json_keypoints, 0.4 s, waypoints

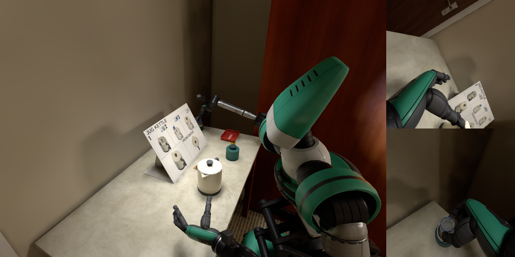R 474 -724 96, 47 -2 -88, -5 -100 -1, 23, tips 15 20 124, 15 70 125, 6 45 63, -10 43 56, -22 42 51. L 504 140 173, 16 -98 13, -96 -12 27, 96, tips 15 12 123, 21 -106 124, 4 -106 125, -13 -107 122, -28 -104 102. Base. Camera 484 609 705, 2 -89 -46, -100 -1 -2
{"right": {"points": [417.4, -722.3, 201.6, 475.1, -702.9, 95.9, 472.9, -745.7, 95.6], "thumb": [15.0, 19.6, 124.1], "index": [15.4, 69.9, 125.4], "middle": [6.5, 45.1, 63.0], "ring": [-10.4, 42.8, 56.0], "little": [-21.7, 41.6, 51.3]}, "left": {"points": [485.3, 257.8, 157.5, 448.5, 133.6, 188.8, 559.5, 147.1, 157.8], "thumb": [15.1, 12.0, 123.1], "index": [21.1, -105.6, 124.2], "middle": [4.0, -106.2, 125.3], "ring": [-12.6, -106.9, 121.5], "little": [-28.1, -104.4, 102.2]}, "base": [0.0, 0.0, 0.000]}

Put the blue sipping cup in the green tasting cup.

{"right": {"points": [416.8, -722.6, 191.1, 474.1, -710.6, 85.4, 472.7, -738.6, 85.2], "thumb": [16.1, 33.9, 121.5], "index": [16.9, 56.6, 121.7], "middle": [6.5, 44.4, 63.1], "ring": [-9.9, 42.4, 56.3], "little": [-21.3, 41.5, 51.4]}, "left": {"points": [485.7, 257.8, 156.5, 448.3, 133.9, 188.3, 559.4, 146.7, 157.5]}, "base": [-0.2, 0.5, 0.000]}
